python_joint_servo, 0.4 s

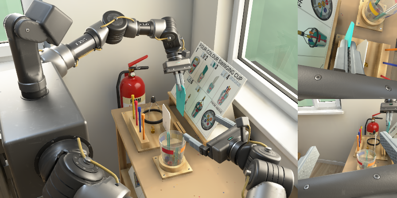R joints 56 51 -43 110 -43 42 -120, 474 -137 367, -14 99 -7, 98 15 14, 110. L joints 105 28 -128 49 -57 63 -154, 658 297 236, -8 -56 -82, -99 14 0, 2. Torso joints 828. Base. Camera 0 -780 947, 36 77 -52, 90 -43 -2
right.servo_j([0.978, 0.890, -0.752, 1.911, -0.751, 0.741, -2.092])
right.gripper.move(0.110)
left.servo_j([1.827, 0.481, -2.240, 0.856, -0.999, 1.101, -2.685])
left.gripper.move(0.002)
torso.move(0.828)
base.move(0.000, 0.000, 0.000)

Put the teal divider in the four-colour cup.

right.servo_j([0.980, 0.889, -0.751, 1.911, -0.752, 0.740, -2.090])
left.servo_j([1.882, 0.611, -1.926, 1.221, -1.132, 0.832, -2.509])
left.gripper.move(0.000)
